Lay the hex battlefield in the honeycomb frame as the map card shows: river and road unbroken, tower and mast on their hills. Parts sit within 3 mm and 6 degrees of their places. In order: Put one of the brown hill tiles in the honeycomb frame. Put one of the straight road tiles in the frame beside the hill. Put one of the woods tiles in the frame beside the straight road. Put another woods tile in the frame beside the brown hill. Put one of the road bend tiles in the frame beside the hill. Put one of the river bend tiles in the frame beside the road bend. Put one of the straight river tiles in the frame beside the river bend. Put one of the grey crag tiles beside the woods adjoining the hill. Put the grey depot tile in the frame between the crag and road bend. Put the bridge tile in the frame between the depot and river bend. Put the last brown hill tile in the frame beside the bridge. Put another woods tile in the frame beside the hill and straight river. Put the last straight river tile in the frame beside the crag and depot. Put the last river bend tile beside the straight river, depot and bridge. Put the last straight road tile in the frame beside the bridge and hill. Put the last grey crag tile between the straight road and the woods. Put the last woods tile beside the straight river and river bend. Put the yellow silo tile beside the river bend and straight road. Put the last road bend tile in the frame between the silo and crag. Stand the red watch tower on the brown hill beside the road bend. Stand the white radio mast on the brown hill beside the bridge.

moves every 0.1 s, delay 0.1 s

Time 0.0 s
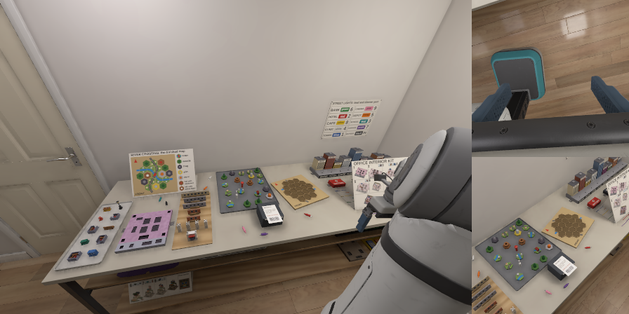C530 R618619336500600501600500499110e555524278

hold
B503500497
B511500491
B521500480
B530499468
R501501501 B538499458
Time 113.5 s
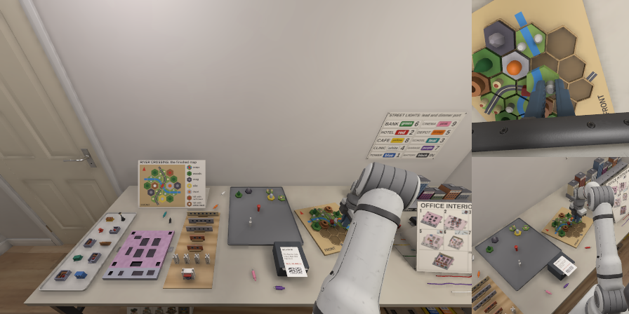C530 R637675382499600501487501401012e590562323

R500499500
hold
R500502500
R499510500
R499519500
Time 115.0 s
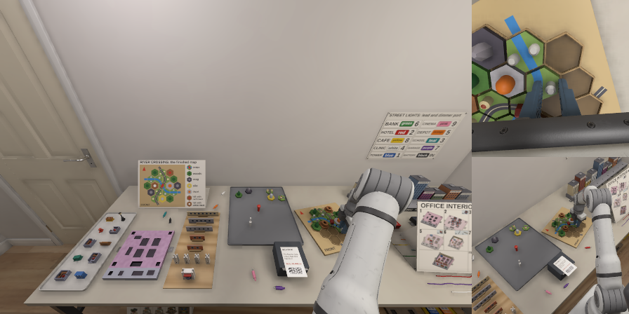C530 R638685382500600501486501401021e592568326

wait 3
R498486501
R494473505500500500503
R483470516500497499500
R471478527499494498500
R464487535499493496500
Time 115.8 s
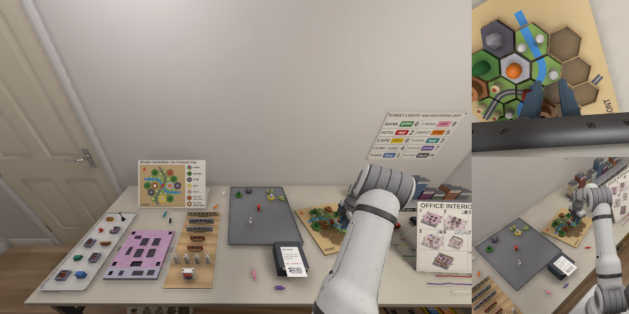C530 R633676387501600501489501401024e586562327

R462493536500492496500
R462497536500491496500
R462499537500490496500
R461500537501489495500
R462500537501488495500
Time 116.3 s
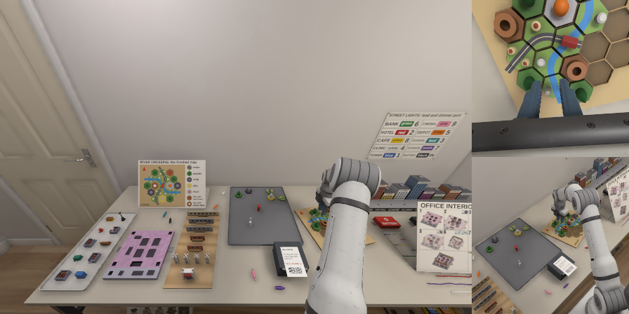C530 R613673406509600501505501400024e572564336

R462500537501488495500
R462500538501489495500
R461500538501489495500
R462499538502488495500
R462500537502488496500
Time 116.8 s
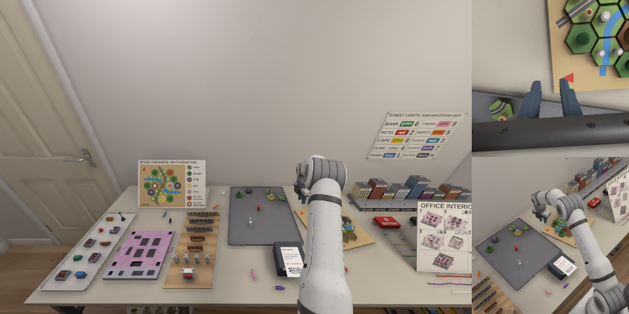C530 R592673426517598505526501404024e559571345

R462499537502489496500
R461500537502490496500
R461501538502490496500
R461503537502491496500
R462504536502492497500
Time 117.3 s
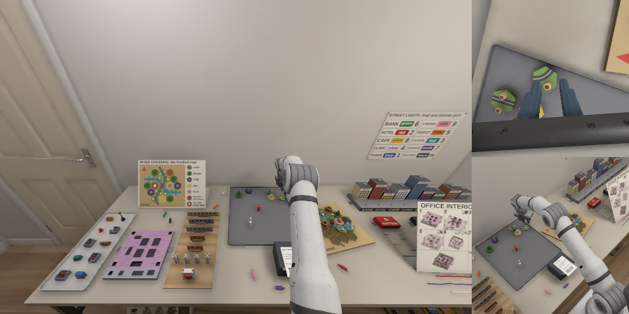C530 R572673445523597512545501411024e547583354

R467507532502494498500
R474508526502496499500
R485506515
hold
hold
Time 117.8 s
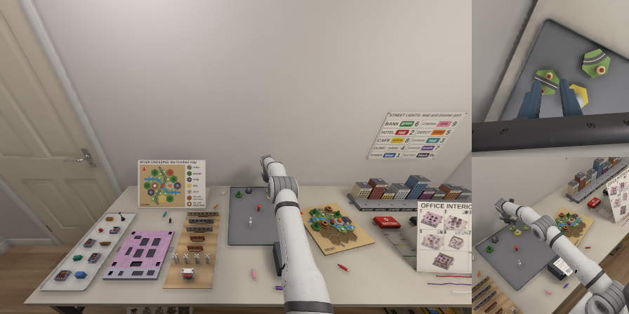C530 R558676458525596516552501414024e541597358

R500499499
R500501500
R503509502
R506518503
R506521503
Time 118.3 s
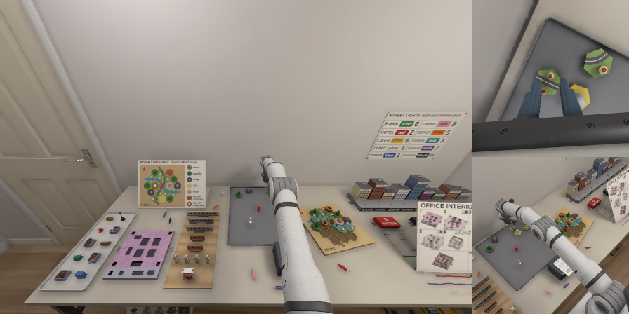C530 R559678459525596517552502414024e542600359

R504516503
R503511501
R503508501
R502505500
R501502500
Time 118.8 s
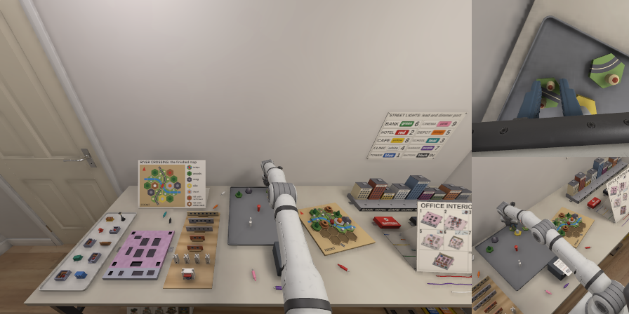C530 R561686460524596516552501414024e543605360

R500500500
R500500500500500500476
hold
hold
hold
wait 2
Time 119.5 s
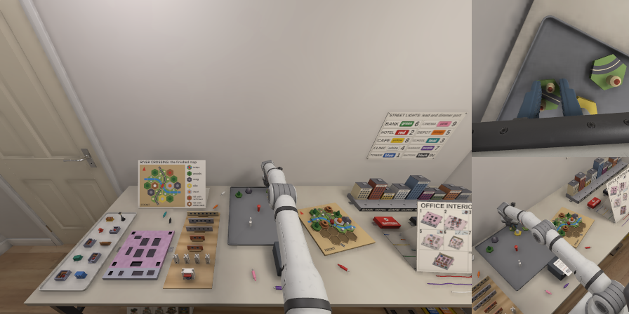C530 R561686460525596516552502414024e543606360

hold
hold
hold
hold
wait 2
R500485500
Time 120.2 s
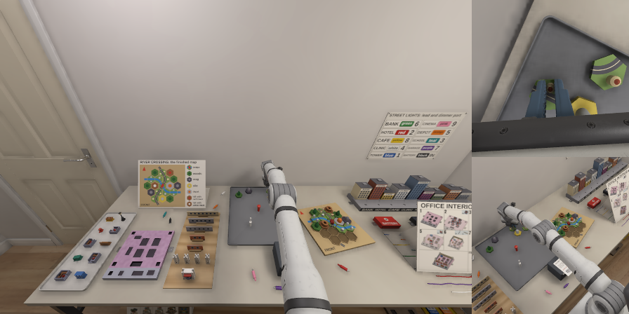C530 R561686460525596516552502414011e543606360

R501470498
R508459490500501500500
R517461480
R526470471500503500500
R531482463499504500500
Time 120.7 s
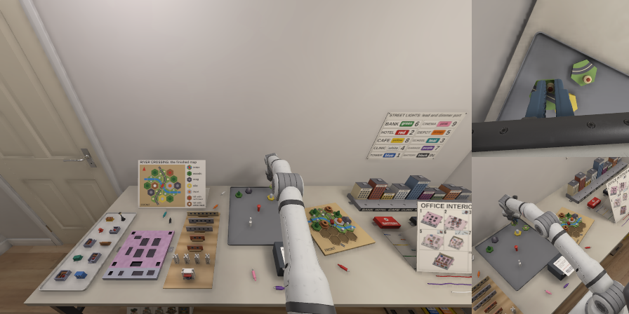C530 R567669453525595517550502413011e546585355

R535492459499505500500
R536496459500505500500
R536498459500505500500
R536499458499505500500
R537500458499506500500
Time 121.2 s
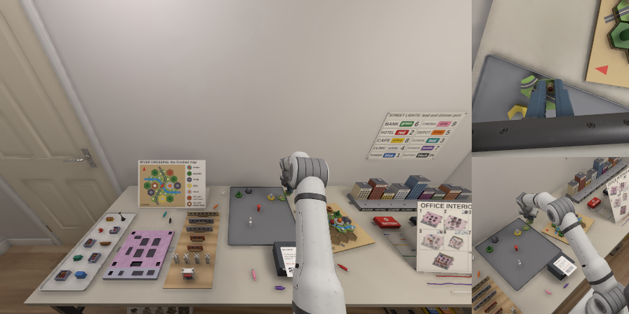C530 R586667431526596514542502409011e555566343

R537500459500506500500
R536499459500506500500
R535499458499506500500
R535500458499506500500
R536501459500505500500
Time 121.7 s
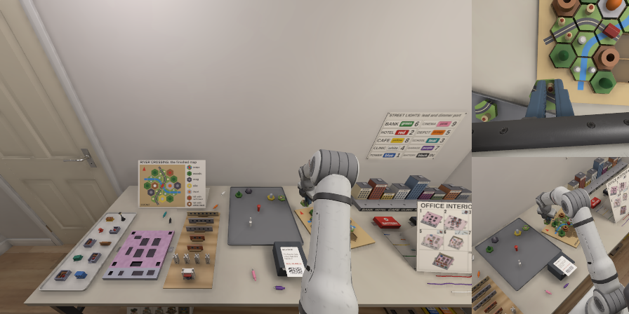C530 R605667409527596511532501405011e564556333

R536502459500505499500
R536503459500505500500
R535507460499504500500
R534510461499504500500
R529514467
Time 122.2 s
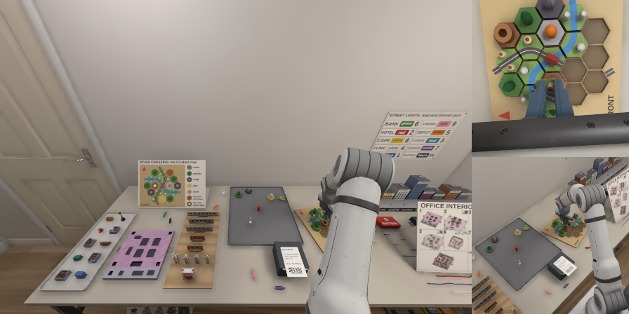C530 R624670388528596508524501403011e574552324

R522516474500502500500
R512512485
R504504495
hold
hold
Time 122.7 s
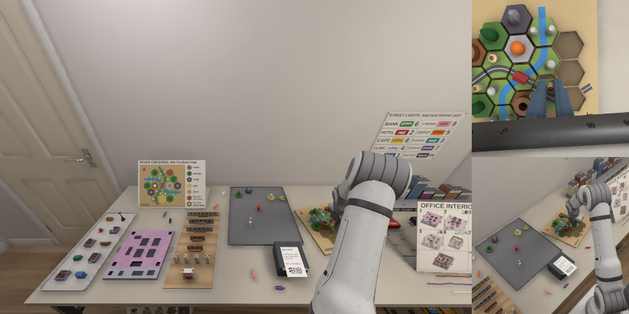C530 R630675381528596508522501403011e578553322

R500509501
R501518501500500499500
R501521500
R500515500
R499510499
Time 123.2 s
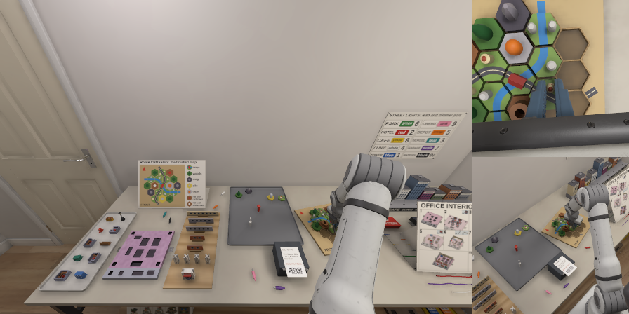C530 R631682381529595508522501403011e580557325

R500507500
R500505500
R500502500500500500510
R500501500500500500509
hold
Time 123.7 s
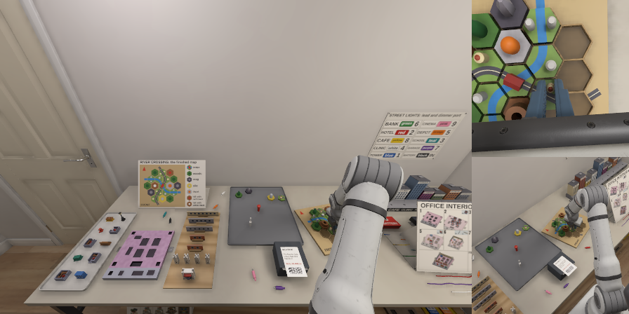C530 R631684381529595508522501403019e581558326

hold
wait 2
R499485500
R496472502500499500510
R482470513500496501500
R468480524500492501500
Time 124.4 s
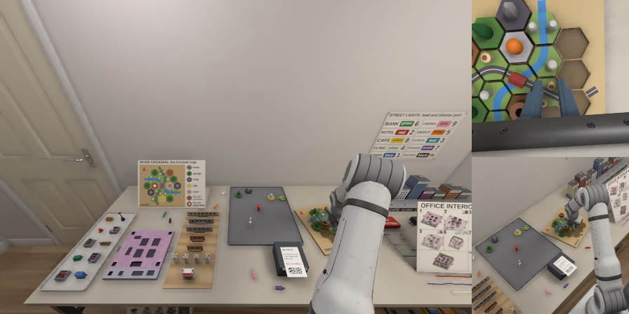C530 R629677382529595508524501403021e577553324

R459489532500489501500
R456495532499487501500
R455498532499485501500
R455500533500483501500
R455500533500482501500
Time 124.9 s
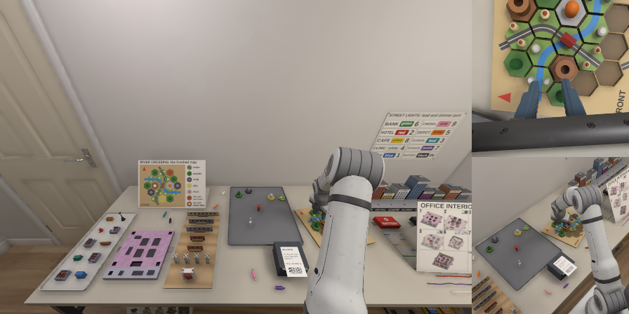C530 R607673398525596513545500411030e565553329

R455500532500482501500
R455500532499481502500
R455500532499480502500
R455499532499479501500
R455500532499479501500
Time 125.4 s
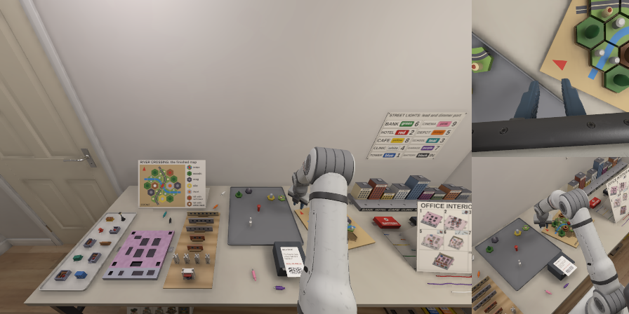C530 R583673415518597519573500432030e555557336

R455500532499479501500
R455500532499479501500
R455500532499480501500
R455500532499480501500
R455500531499481501500
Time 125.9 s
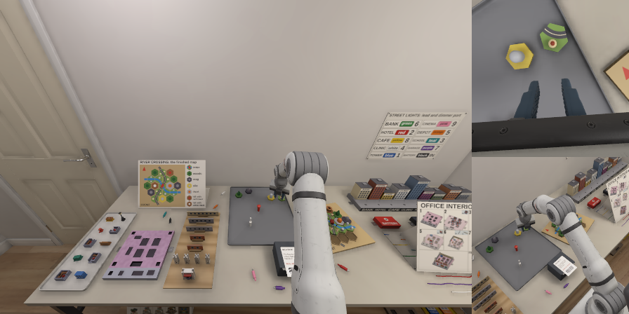C530 R559673432509597522593500463030e545565344

R455500531499482501500
R455501531499483501500
R456502531500484501500
R456504531500485500500
R457506530500487500500
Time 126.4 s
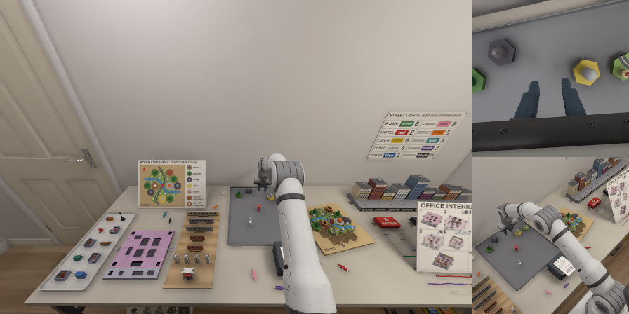C530 R536673449501598522600500494030e535579353

R463510526500490500500
R471511521500493500500
R483507512
R494503504
hold
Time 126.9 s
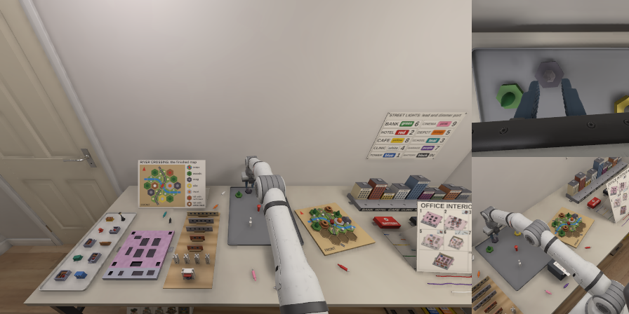C530 R520678459499598521600500508030e530595358

hold
hold
hold
R500508502500500501500
R500516504
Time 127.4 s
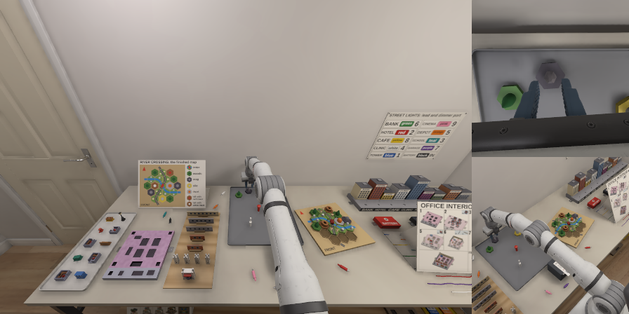C530 R520679460498598521600500508030e530596358

R500518504
R500513502
R500508501
R500507501
R500505501
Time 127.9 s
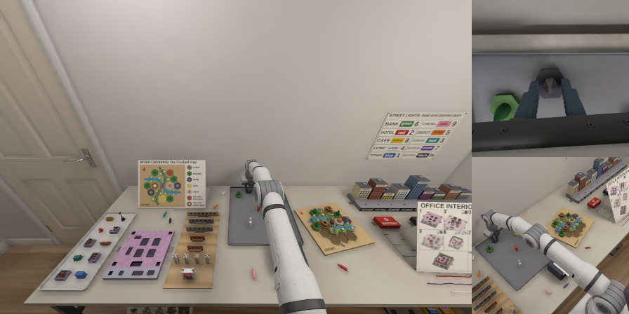C530 R520686461498598521600501508030e530602360

hold
hold
R500500500500500500470
hold
hold
hold
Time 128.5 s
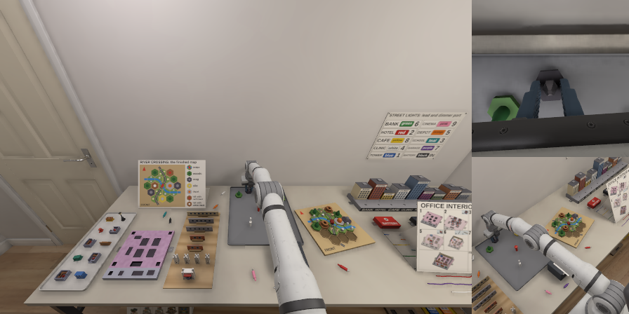C530 R520686461498598521600501508019e530603360

hold
hold
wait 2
R502484498
R505469495500501500500
R515460487500502500500
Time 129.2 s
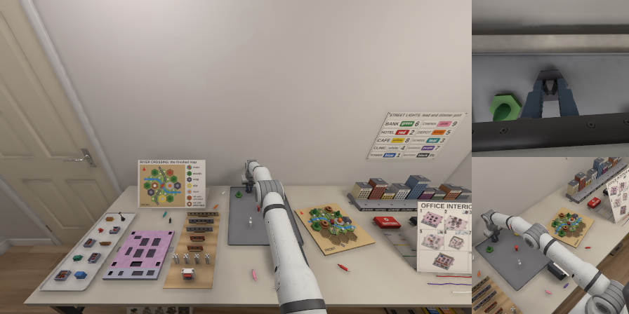C530 R521680460498598521600501507018e530597358

R526465477500503500500
R535474470500504500500
R540485465499504500500
R542494463499504500500
R543498463499505500500
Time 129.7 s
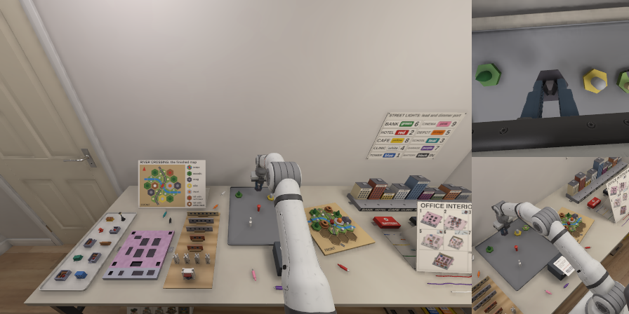C530 R539669445499598521600501501018e539571349

R542499463499506499500
R542500463500506499500
R542500463500505500500
R543499463499505500500
R543499463499506500500
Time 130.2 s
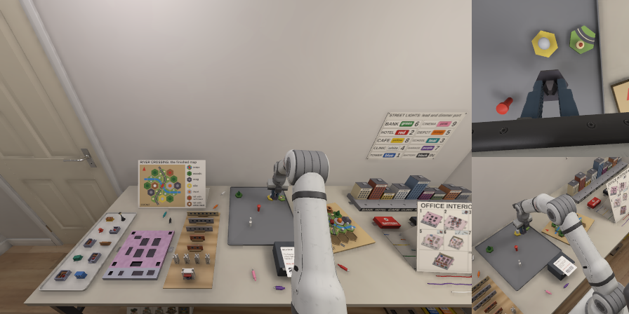C530 R562669425501598521600501491018e550558338

R543500463500506500500
R543500463500506500500
R542500463499506499500
R542500464499505499500
R542499463500505500500
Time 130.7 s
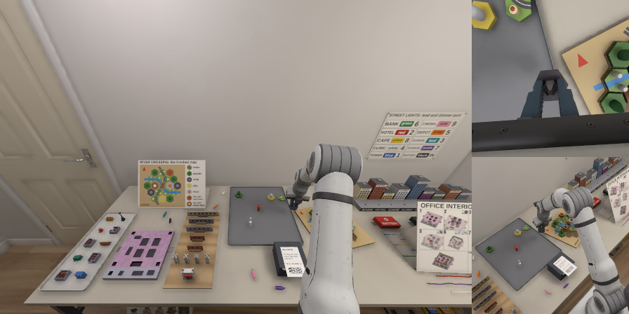C530 R585669406504598520598500480018e560550328

R543500463500505500500
R543501463499505500500
R542501463499504500500
R541501464500504500500
R537503468
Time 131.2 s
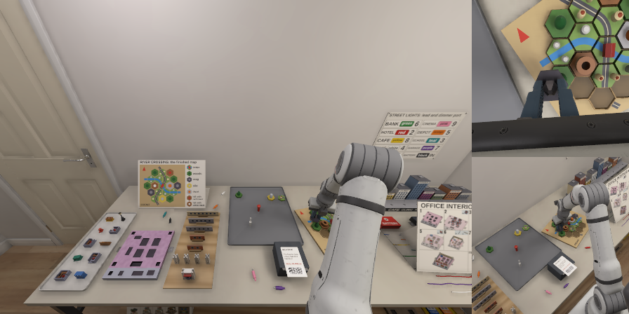C530 R607670387505598520596501472018e571546319

R530504474500502499500
R517503485
R506500494
hold
hold
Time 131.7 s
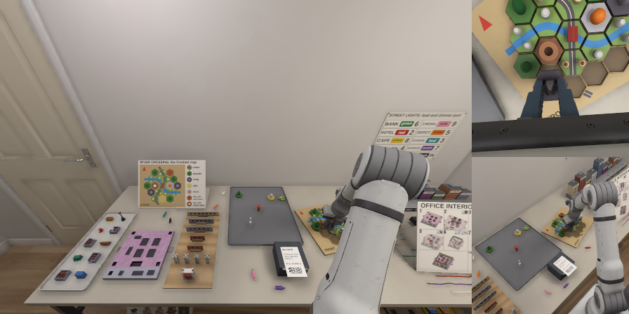C530 R616671380506598520596500470018e576546316

R500513501
R499526501
R500530501
R500524500
R500516499500500500500
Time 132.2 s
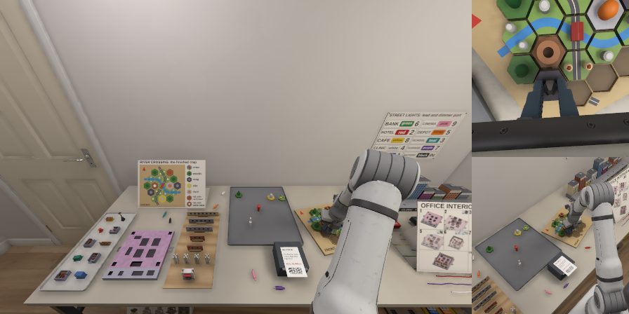C530 R615681380506598520596500470018e579552320

R500511499
R500506500
R500503500500500500510
R500501500500500500507
hold
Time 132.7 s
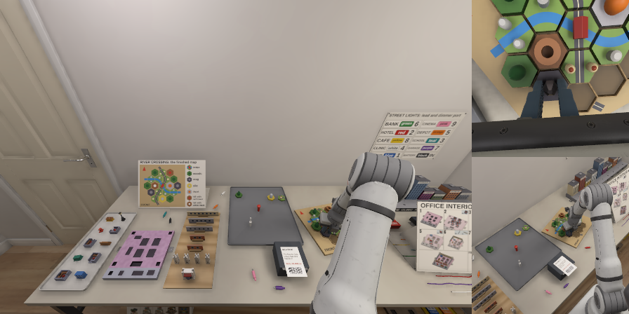C530 R616685380506598520596500471018e580553322

hold
hold
hold
R500485500
R497471502500500500507
R484467509
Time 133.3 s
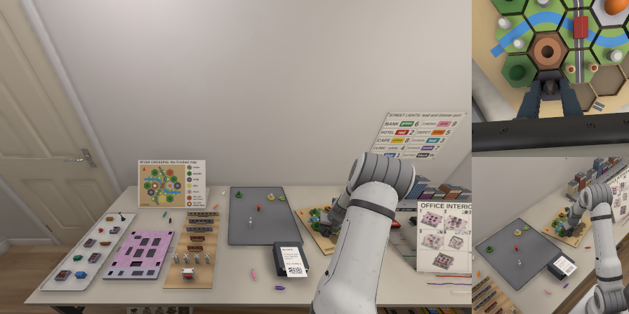C530 R615681380506598520596500470025e578550319

R469475519
R459486527499500500500
R455493529
R454497529499500501500
R454499529
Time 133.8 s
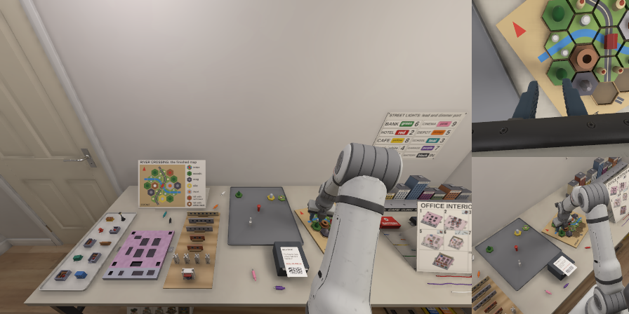C530 R597672391506598519596500470032e565547323

R454500528499499501500
R454500529499499501500
R453500529498500501500
R453500529
R454500529499500500500
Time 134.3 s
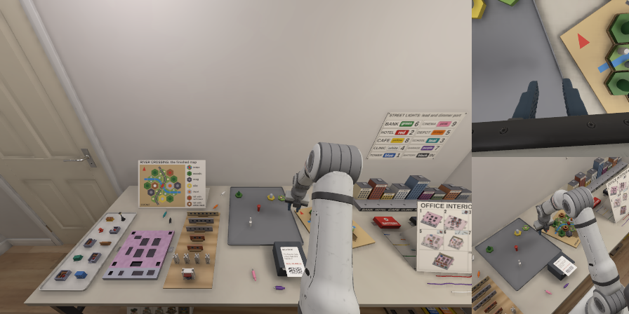C530 R572672406505599516596500471032e553551332

R454500528499499501500
R454500529499499501500
R454500529499500501500
R453499529499500501500
R454499529
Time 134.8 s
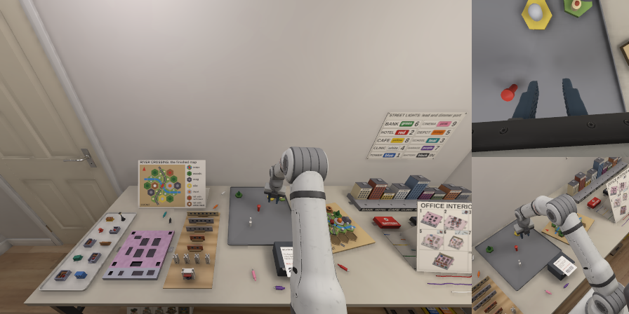C530 R548672422504599514596500471032e541559340

R454500529499500501500
R454501529
R454501529499499500500
R454502528499499500500
R454503528
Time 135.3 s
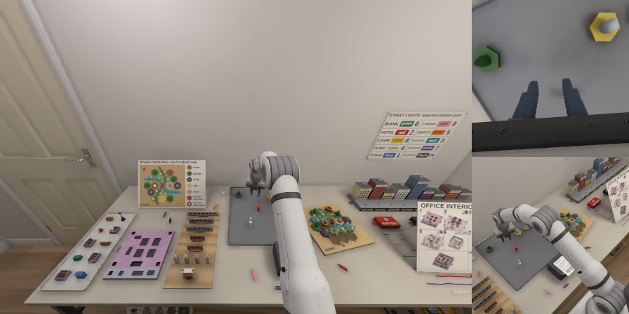C530 R523672437503599511596500472032e528573349

R455506528500500501500
R461508525500500501500
R469510519
R482507511
hold
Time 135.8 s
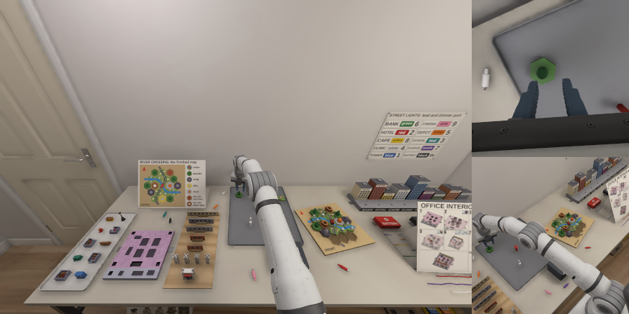C530 R503676449502599510596500472032e519592356

hold
hold
hold
hold
R500510501
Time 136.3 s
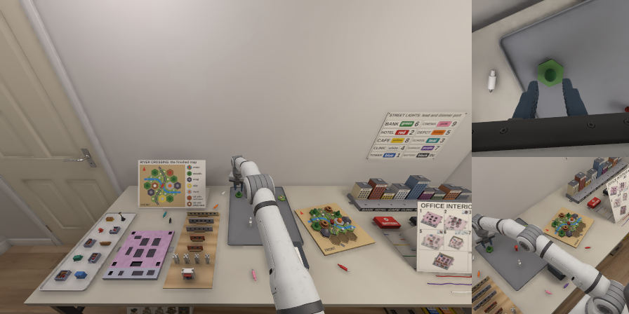C530 R503676449502599511596501472032e519592356

R500520502
R501523503
R501517502500501500500
R500511501
R500508501
